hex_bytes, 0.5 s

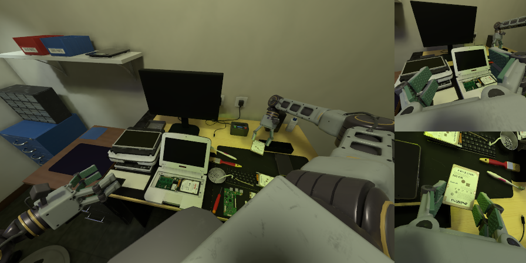R 376 545 563, -33 82 -46, -88 -9 47, 69. L -292 379 233, 50 16 85, 84 -30 -44, 112. Head -34 40. Camera 629, 0 65 76, 100 0 0

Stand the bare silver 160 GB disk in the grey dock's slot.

676B2D66D61C43B69B7818007FE804800800800000800800
